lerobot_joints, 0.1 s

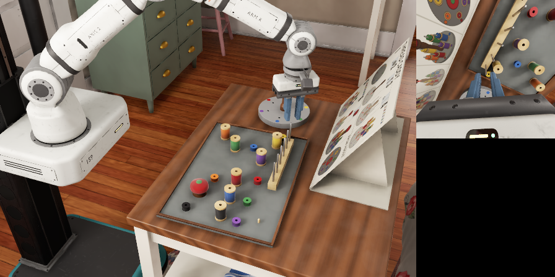R joints -21 45 77 0 59 78, 658 231 895, -1 0 -100, -84 -54 1, 19. Torso joints 451. Base. Camera 841 -811 1595, -31 74 -60, 93 36 -3
{"j1.pos": -20.7, "j2.pos": 44.5, "j3.pos": 77.1, "j4.pos": 0.3, "j5.pos": 58.7, "j6.pos": 77.6, "grip.pos": 17, "t1.pos": 450.6, "forward.pos": 0.0, "left.pos": 0.0, "turn_left.pos": 0.0}

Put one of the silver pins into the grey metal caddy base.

{"j1.pos": -20.7, "j2.pos": 45.2, "j3.pos": 77.8, "j4.pos": 0.3, "j5.pos": 57.3, "j6.pos": 77.6, "grip.pos": 17, "t1.pos": 450.5, "forward.pos": -0.1, "left.pos": 0.0, "turn_left.pos": 0.0}
